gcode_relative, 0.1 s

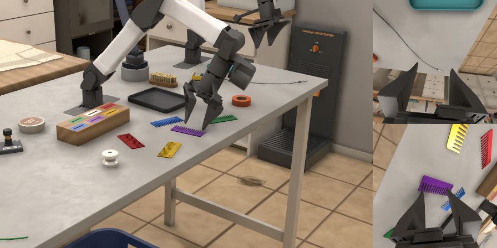R 430 -293 26, -36 -23 -90, -65 -63 42, 54. L 348 318 115, 33 -12 -94, 23 97 -4, 75. Camera 1164 -1549 626, -48 79 -38, 85 53 3

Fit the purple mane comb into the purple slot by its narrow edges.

T1 G91 G1 X-0.4 Y0.1 Z0.0 A0.0 B-0.6 C-0.6 S54.0
